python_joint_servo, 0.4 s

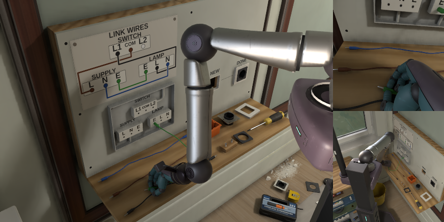R joints 15 94 21 96 27 -64 25, 528 -7 -4, 45 22 -86, 43 -90 0, 0, tips 18 35 106, 19 55 107, 7 43 74, -10 40 66, -21 39 59. Torso joints 957. Base. Camera 381 666 802, 11 -81 -57, -99 -14 0
arm.servo_j([0.267, 1.635, 0.369, 1.683, 0.479, -1.109, 0.432])
arm.gripper.move(0.000)
arm.move_thumb(0.018, 0.035, 0.106)
arm.move_index(0.019, 0.055, 0.107)
arm.move_middle(0.007, 0.043, 0.074)
arm.move_ring(-0.010, 0.040, 0.066)
arm.move_little(-0.021, 0.039, 0.059)
torso.move(0.957)
base.move(0.000, 0.000, 0.000)

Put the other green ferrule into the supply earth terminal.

arm.servo_j([0.271, 1.604, 0.375, 1.716, 0.489, -1.113, 0.429])
arm.move_thumb(0.019, 0.051, 0.098)
arm.move_index(0.022, 0.042, 0.099)
arm.move_middle(0.007, 0.043, 0.068)
arm.move_ring(-0.010, 0.040, 0.060)
arm.move_little(-0.021, 0.039, 0.055)
